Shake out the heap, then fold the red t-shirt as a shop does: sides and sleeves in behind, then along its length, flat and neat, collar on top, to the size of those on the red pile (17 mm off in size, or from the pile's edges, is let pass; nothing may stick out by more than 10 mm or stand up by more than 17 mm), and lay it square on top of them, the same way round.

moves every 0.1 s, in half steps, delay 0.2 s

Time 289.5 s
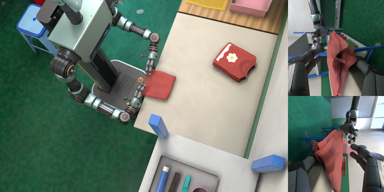C571 R431918391548518586506402517075t500452646i512544647m488544647e336886378 L441918416482526405509596525074t500547646i512456647m488456647e384885508

R496492501t500504500i500495500m500495500 L497494506491500503500t500496500i500505500m500505500
R494496499502500498500t500504500i500495500m500495500 L497496506491500503500t500496500i500505500m500505500
R494498499504500499500t500508500i500495500m500495500 L497498506491500503500t500492500i500505500m500505500
R496500499506500499500t500505500i500495500m500495500 L499498504494500501500t500495500i500505500m500505500
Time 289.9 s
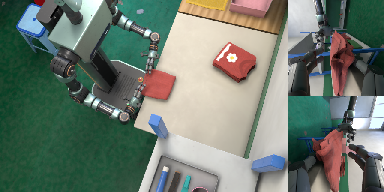C571 R431917391548517586507402516066t500457646i512539647m488539647e335886377 L441917418481518403506598517065t500543646i512461647m488461647e384884509

R498500500507500497500t500505500i500495500m500495500 L499500504496500501500t500495500i500505500m500505500
R498500500t500505500i500494500m500494500 L499502504496500501500t500495500i500505500m500505500
R496502499502500498500t500505500i500494500m500494500 Lt500495500i500505500m500506500
Rt500506499i500494499m500494499 L498500502t500494500i500505500m500505500
